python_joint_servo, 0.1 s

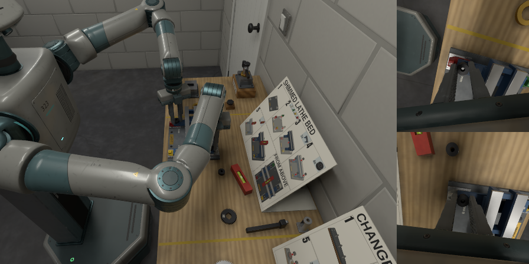R joints 82 14 -80 87 -98 97 162, 631 -4 50, 0 0 -100, -100 1 0, 25. L joints 104 38 -110 123 -87 74 -164, 496 166 49, -1 0 -100, 92 40 0, 25. Torso joints 632. Base. Camera 545 -615 769, 4 69 -72, 100 -7 0
right.servo_j([1.431, 0.244, -1.399, 1.515, -1.716, 1.699, 2.829])
right.gripper.move(0.025)
left.servo_j([1.810, 0.671, -1.928, 2.152, -1.525, 1.300, -2.860])
left.gripper.move(0.025)
torso.move(0.632)
base.move(0.000, 0.000, 0.000)

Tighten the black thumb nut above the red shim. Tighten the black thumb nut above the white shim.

right.servo_j([1.430, 0.244, -1.400, 1.517, -1.715, 1.700, 2.831])
right.gripper.move(0.040)
left.servo_j([1.809, 0.671, -1.928, 2.151, -1.524, 1.299, -2.870])
left.gripper.move(0.040)
